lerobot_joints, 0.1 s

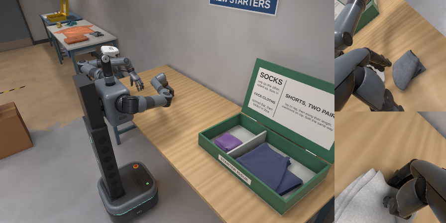R joints 74 6 -72 72 49 -84 81, 562 175 21, -26 1 -96, 96 -1 -26, 7, tips 18 40 120, 25 64 124, 6 65 125, -14 61 121. L joints 116 134 -118 137 127 -69 -63, 346 328 129, 0 0 -100, -20 98 0, 96, tips 17 13 122, 29 -105 124, 6 -107 125, -18 -107 121. Torso joints 570. Base. Camera -310 -1376 1076, 40 72 -56, 85 -52 -6
{"right_j1.pos": 73.6, "right_j2.pos": 5.8, "right_j3.pos": -71.6, "right_j4.pos": 72.1, "right_j5.pos": 49.5, "right_j6.pos": -83.7, "right_j7.pos": 80.6, "right_grip.pos": 8, "right_thumb_x.pos": 18.4, "right_thumb_y.pos": 40.5, "right_thumb_z.pos": 120.1, "right_index_x.pos": 25.1, "right_index_y.pos": 63.8, "right_index_z.pos": 123.8, "right_middle_x.pos": 5.6, "right_middle_y.pos": 64.8, "right_middle_z.pos": 124.6, "right_ring_x.pos": -13.8, "right_ring_y.pos": 60.6, "right_ring_z.pos": 121.1, "left_j1.pos": 115.6, "left_j2.pos": 134.4, "left_j3.pos": -118.3, "left_j4.pos": 137.0, "left_j5.pos": 126.8, "left_j6.pos": -68.8, "left_j7.pos": -63.0, "left_grip.pos": 100, "left_thumb_x.pos": 16.7, "left_thumb_y.pos": 12.8, "left_thumb_z.pos": 121.9, "left_index_x.pos": 28.9, "left_index_y.pos": -104.7, "left_index_z.pos": 123.9, "left_middle_x.pos": 5.6, "left_middle_y.pos": -106.9, "left_middle_z.pos": 124.9, "left_ring_x.pos": -18.0, "left_ring_y.pos": -107.1, "left_ring_z.pos": 121.1, "t1.pos": 570.3, "forward.pos": 0.0, "left.pos": 0.0, "turn_left.pos": 0.0}

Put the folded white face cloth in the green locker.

{"right_j1.pos": 73.4, "right_j2.pos": 5.8, "right_j3.pos": -71.8, "right_j4.pos": 72.0, "right_j5.pos": 49.5, "right_j6.pos": -83.6, "right_j7.pos": 80.5, "right_grip.pos": 0, "right_thumb_x.pos": 22.4, "right_thumb_y.pos": 70.4, "right_thumb_z.pos": 104.1, "right_index_x.pos": 23.1, "right_index_y.pos": 40.8, "right_index_z.pos": 114.8, "right_middle_x.pos": 5.6, "right_middle_y.pos": 52.3, "right_middle_z.pos": 119.2, "right_ring_x.pos": -13.9, "right_ring_y.pos": 59.2, "right_ring_z.pos": 120.6, "left_j1.pos": 115.6, "left_j2.pos": 134.3, "left_j3.pos": -118.4, "left_j4.pos": 136.8, "left_j5.pos": 126.8, "left_j6.pos": -68.7, "left_j7.pos": -63.0, "left_grip.pos": 100, "left_thumb_x.pos": 16.6, "left_thumb_y.pos": 12.9, "left_thumb_z.pos": 122.1, "left_index_x.pos": 29.0, "left_index_y.pos": -105.9, "left_index_z.pos": 123.8, "left_middle_x.pos": 5.6, "left_middle_y.pos": -106.5, "left_middle_z.pos": 124.8, "left_ring_x.pos": -17.8, "left_ring_y.pos": -107.1, "left_ring_z.pos": 121.2, "t1.pos": 570.1, "forward.pos": 0.0, "left.pos": -0.1, "turn_left.pos": 0.0}
